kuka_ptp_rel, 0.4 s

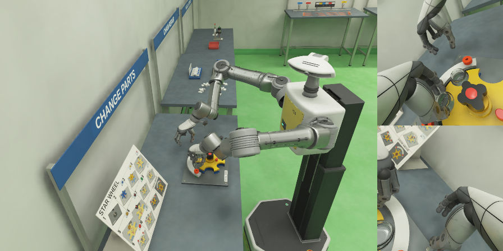R joints 80 63 -97 119 40 -55 87, 656 -180 93, 0 0 -100, 99 14 0, 54, tips 13 16 134, 26 85 135, 6 86 135, -11 44 71. L joints 99 40 -119 113 31 -29 95, 598 -31 69, -3 -4 -100, -74 67 -1, 33, tips 14 -23 134, 26 -71 135, 7 -73 134, -11 -46 60. Torso joints 733. Base. Camera 696 1084 1070, -4 -83 -56, -100 8 -5

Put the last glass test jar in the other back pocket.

R: GRIP(54.3)
L: PTP_REL {A1 -0.05, A2 -0.50, A3 -0.93, A4 -0.69, A5 -1.47, A6 0.68, A7 1.48}
L: GRIP(18.3)
L: SET_thumb({thumb_x 1.0, thumb_y 13.0, thumb_z 3.9})
L: SET_index({index_x 0.8, index_y -3.8, index_z 1.1})
L: SET_middle({middle_x 0.5, middle_y -7.5, middle_z 3.4})
